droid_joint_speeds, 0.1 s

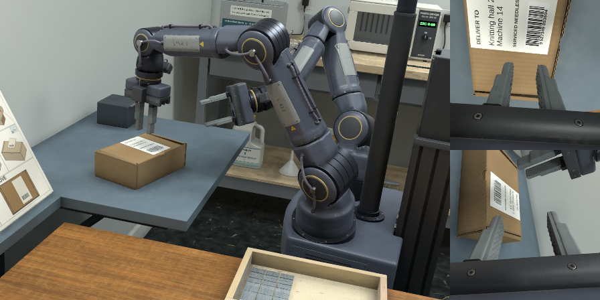R joints 11 28 58 133 31 -42 -132, 431 58 164, 76 59 -26, 37 -6 93, 50. L joints -16 33 -9 69 -15 80 -88, 548 188 136, 4 -1 -100, -99 16 -4, 26. Torso joints 329. Base. Camera -130 1496 617, 31 -89 -34, -93 -36 9

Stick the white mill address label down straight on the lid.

[0.00, 0.00, 0.00, 0.00, 0.00, 0.00, 0.00, 0.55, 0.42, -0.16, -0.04, -0.26, 0.01, 0.22, -0.54, 0.55, 0.001, 0.000, 0.000, 0.00]
